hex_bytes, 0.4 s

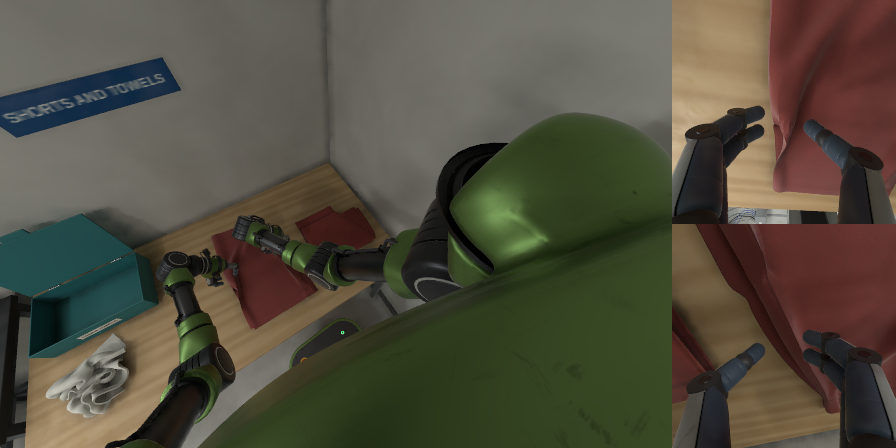R -259 893 400, -9 100 3, -91 -7 -41, 41, tips 0 -30 146, 12 29 147, -12 28 147. L -434 883 264, 0 100 0, 85 0 52, 43, tips 0 31 145, 12 -29 147, -12 -29 147. Base. Head -35 60. Camera 959, 0 87 50, 100 0 0

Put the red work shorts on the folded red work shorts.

8457A98287E484078CB0A80080F8008008008008007F18008097E28527D6805800ACB800800800800800800800800800800800800800800
